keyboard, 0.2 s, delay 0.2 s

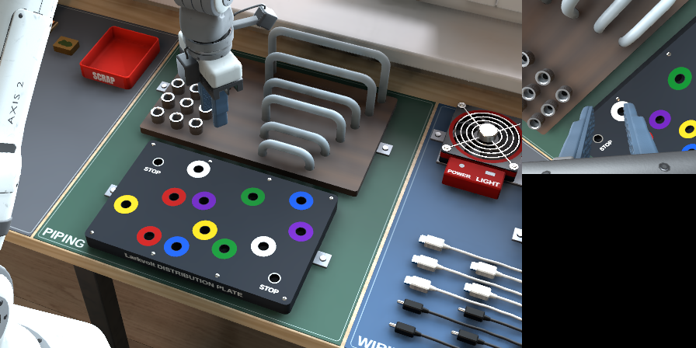R -77 837 882, 1 100 -1, 48 -1 -88, 30. Camera 939, -1 74 67, 100 1 0

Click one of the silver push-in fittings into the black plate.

> a10 f7 w17 e2
